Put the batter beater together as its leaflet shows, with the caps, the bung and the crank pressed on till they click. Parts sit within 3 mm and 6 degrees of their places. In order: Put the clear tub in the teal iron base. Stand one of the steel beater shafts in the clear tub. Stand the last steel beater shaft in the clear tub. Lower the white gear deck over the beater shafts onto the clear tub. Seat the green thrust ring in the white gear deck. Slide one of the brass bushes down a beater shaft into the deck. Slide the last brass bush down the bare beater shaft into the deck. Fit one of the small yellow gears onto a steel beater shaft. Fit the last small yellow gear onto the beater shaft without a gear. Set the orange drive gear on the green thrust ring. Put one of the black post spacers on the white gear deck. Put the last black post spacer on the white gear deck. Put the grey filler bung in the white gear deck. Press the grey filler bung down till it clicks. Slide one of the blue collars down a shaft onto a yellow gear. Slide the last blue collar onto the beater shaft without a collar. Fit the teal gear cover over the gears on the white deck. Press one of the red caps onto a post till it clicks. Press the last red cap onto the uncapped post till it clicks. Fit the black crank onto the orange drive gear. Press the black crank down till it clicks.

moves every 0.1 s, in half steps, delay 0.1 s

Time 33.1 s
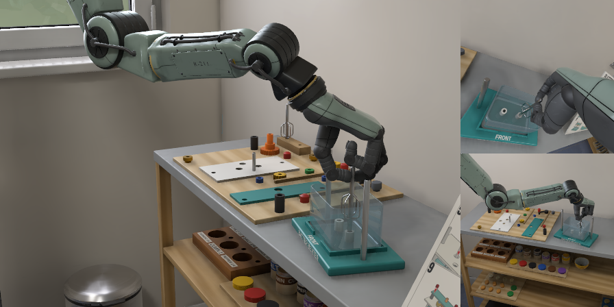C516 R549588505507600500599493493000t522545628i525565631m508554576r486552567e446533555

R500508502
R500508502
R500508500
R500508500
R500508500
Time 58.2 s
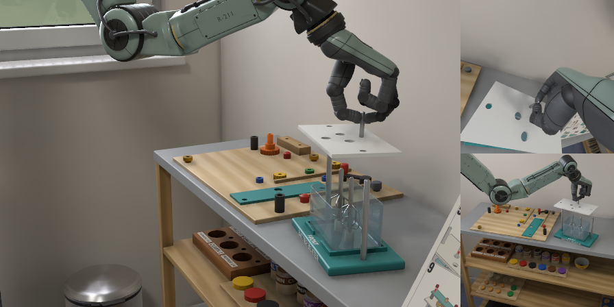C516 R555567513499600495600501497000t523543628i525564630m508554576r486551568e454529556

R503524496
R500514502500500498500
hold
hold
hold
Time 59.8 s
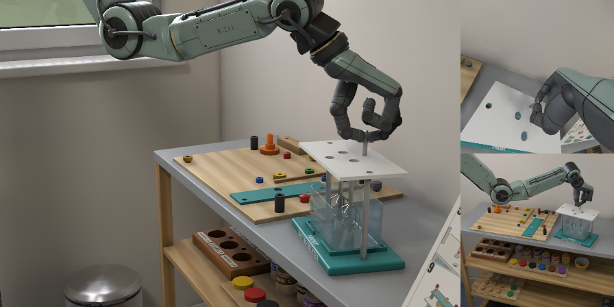C516 R555572512500600497600500499000t522543628i525565631m508554576r486552567e453529555

R498502502502504500500
R498504500500504500500
R498504500500502500500
R498506502
R500506500
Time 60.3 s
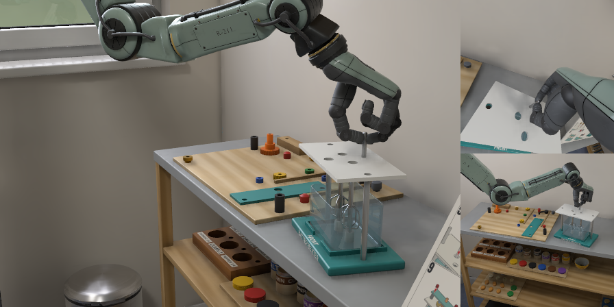C516 R555573513500600497600500497000t522543628i525565631m508554576r486552567e453529556

R500506500
R500504500
R500504500
hold
hold
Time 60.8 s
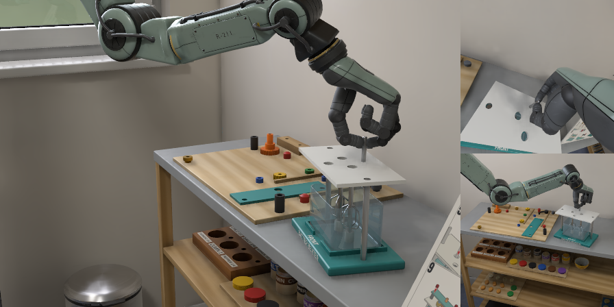C516 R555575513500600498600500497000t522543628i525565631m508554576r486552567e452530556

hold
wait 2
R500502502
R500506502
R498508500
R498508500
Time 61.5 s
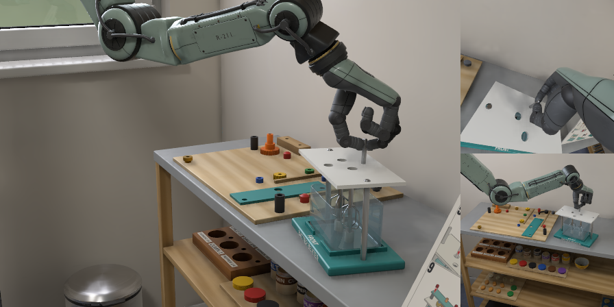C516 R555577513500600498600500497000t522543628i525565631m508554576r486552567e452530556

R500510500
R500510500
R500508500
R500510500
R500510500
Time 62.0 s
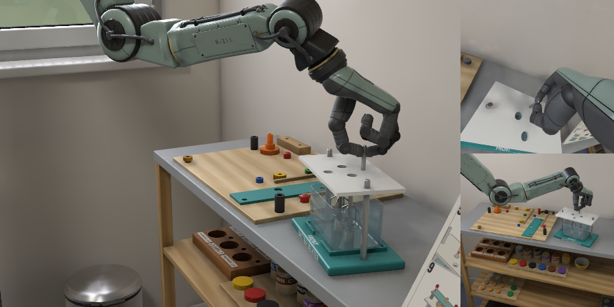C516 R555580513500600498600500497000t522543628i525565631m508554576r486552567e452530556

R500508500
R498508500
R498510500
R500510500
R500510502
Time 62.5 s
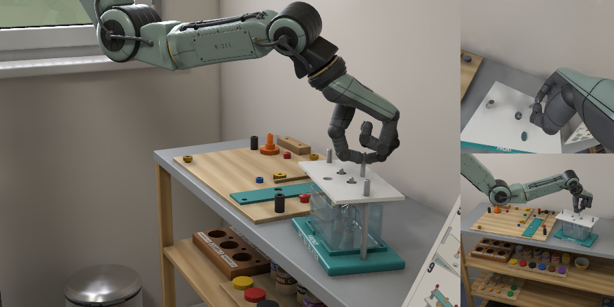C516 R555583513500600498600500497000t522543628i525565631m508554576r486552567e452530556

R500508502
R500508500
R500508500
R498510500
R498510500
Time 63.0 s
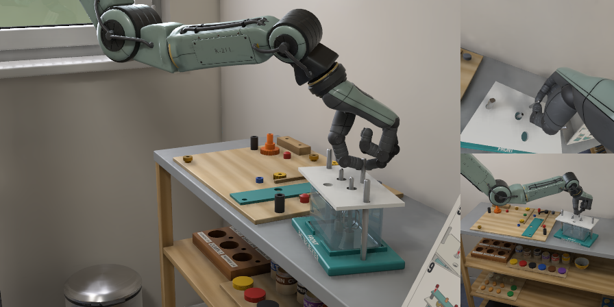C516 R555585513500600498600500497000t522543628i525565631m508554576r486552567e452530556

R500510500
R500508500
R500508500
R500508500
hold
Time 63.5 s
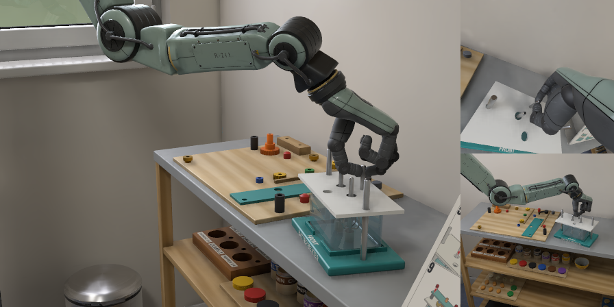C516 R555588513500600498600500497000t522543628i525565631m508554576r486552567e452530556

hold
Rt501504498i501496498
Rt500499500i500499500
Ri500501500
hold
Rt500499500i500501500
Ri500501500
Rt500495500i499505500m500500501r500500501
Rt500492500i498511499m500499506r500498506
Rt500495500i499508499m500498509r500497508
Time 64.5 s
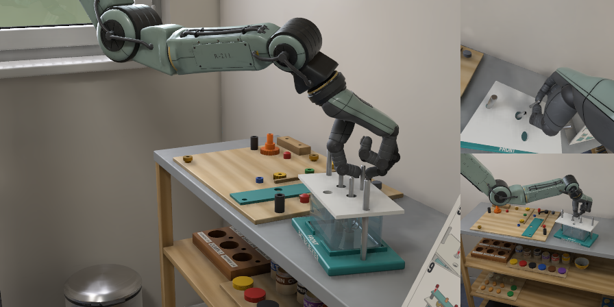C516 R555588513500600498600500497004t522539628i524569631m508554577r486552568e452530556

Rt500499501m500498509r500497508
R500494500t500498500i499503500m500500507r500499506
R500486500t500495500i499505500r500500504
R499474506t500496500m500501503r500500503
R498460514
